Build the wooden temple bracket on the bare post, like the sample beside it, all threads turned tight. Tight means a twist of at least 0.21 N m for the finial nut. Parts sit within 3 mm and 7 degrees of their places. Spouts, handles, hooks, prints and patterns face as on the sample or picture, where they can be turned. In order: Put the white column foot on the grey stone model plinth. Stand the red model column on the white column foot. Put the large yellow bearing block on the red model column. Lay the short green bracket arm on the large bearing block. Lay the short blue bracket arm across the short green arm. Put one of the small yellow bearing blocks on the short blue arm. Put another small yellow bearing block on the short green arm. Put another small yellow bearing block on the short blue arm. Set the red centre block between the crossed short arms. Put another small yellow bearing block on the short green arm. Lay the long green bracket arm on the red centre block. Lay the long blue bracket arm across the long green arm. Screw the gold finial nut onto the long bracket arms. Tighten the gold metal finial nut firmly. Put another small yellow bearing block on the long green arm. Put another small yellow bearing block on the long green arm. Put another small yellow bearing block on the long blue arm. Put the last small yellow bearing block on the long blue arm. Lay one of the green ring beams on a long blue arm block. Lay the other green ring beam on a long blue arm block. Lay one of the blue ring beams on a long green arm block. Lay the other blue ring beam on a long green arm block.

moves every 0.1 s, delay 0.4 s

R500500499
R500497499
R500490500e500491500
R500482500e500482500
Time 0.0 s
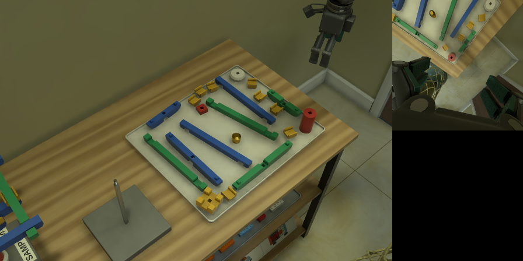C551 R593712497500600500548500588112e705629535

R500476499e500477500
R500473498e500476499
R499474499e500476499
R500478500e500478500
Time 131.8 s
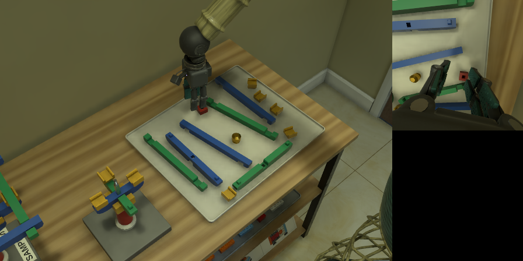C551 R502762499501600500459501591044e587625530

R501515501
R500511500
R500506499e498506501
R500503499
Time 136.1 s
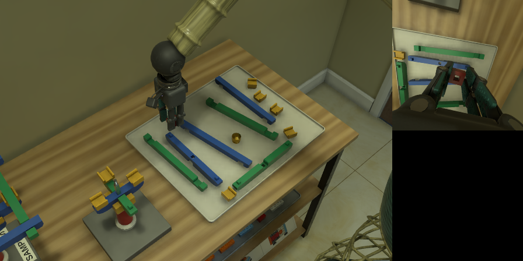C551 R483746462500600501442499582030e571618511

R479477455e483496470
R479477455500498500500e484496469
R478476455e484497469
R479477455500498501500e485498468
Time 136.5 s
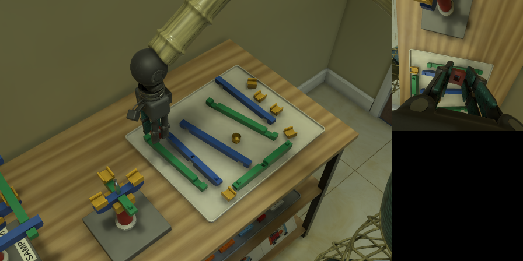C551 R474735442500600500441500580030e562615498

R479478457500498501500e486499468
R480479459e487501470
R483482465499499500500
R486485470499498500500
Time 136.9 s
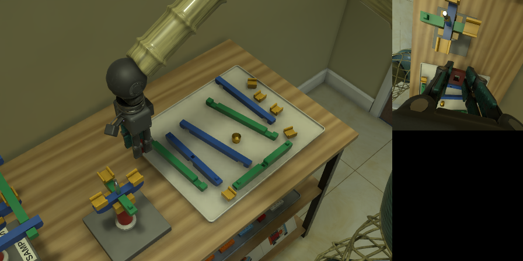C551 R464725423500600500438500579030e555613485

R489490477
R491495482
R495505489
R497513495
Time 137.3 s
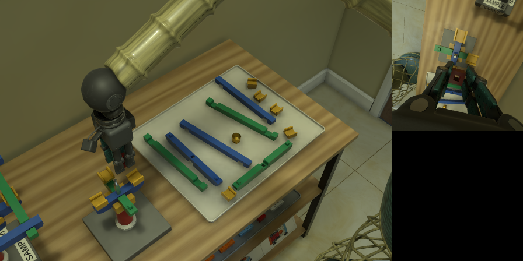C551 R456717406500600500437500577030e549614471

R499514498
R500511499
R501506500
R501503500
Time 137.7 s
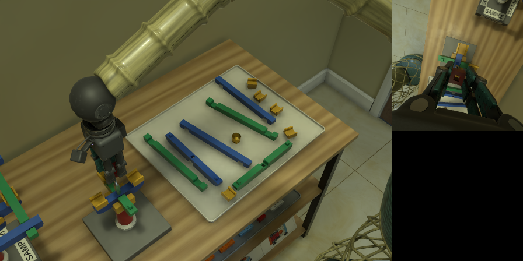C551 R453717399500600500436500577030e546615464

R500501500
R500501500
hold
hold
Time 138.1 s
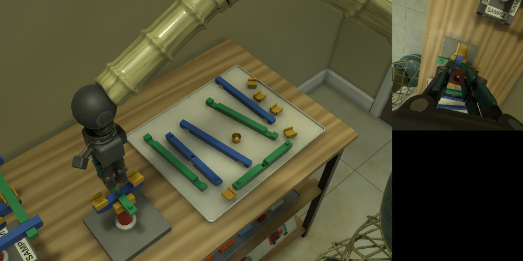C551 R453721399500600500436500577030e545617463

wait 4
R500501499501500500500
R500503499e498503499
R500504498501499500500e498504499
R500504499501499500500e498503498
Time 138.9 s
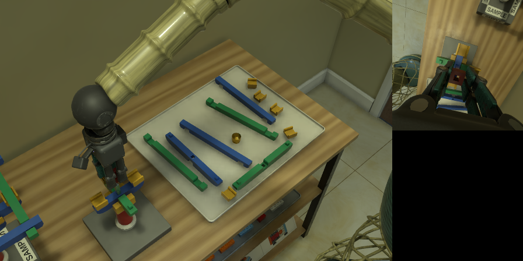C551 R453721399500600499436500577030e545617463

R500504499
R500504499
R500504500
R500504500
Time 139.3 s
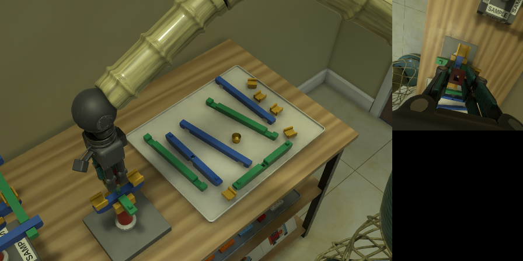C551 R453723399500600501435499576030e544618463

R500503500
hold
hold
R500505500
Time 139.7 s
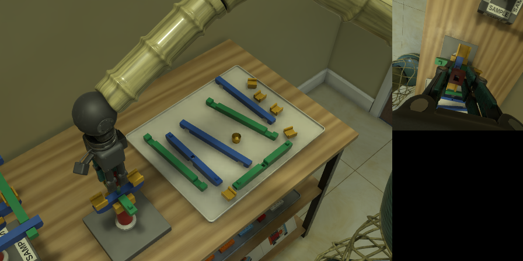C551 R453724398500600501435499576030e544619462

R500510500
R500514500
R500515500
R500517499
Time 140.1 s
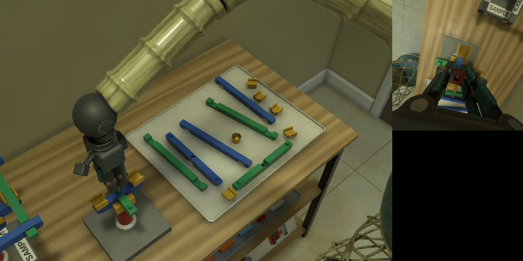C551 R453725398500600501435499576030e543619462

R500518499e495511500
R500515499e496510501
R500511499
R500509499
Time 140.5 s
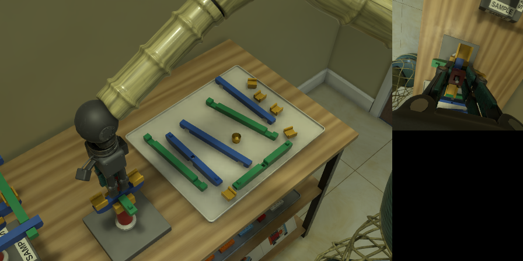C551 R453731399500600501435499576030e542622462

R500508499
R500505499
hold
hold
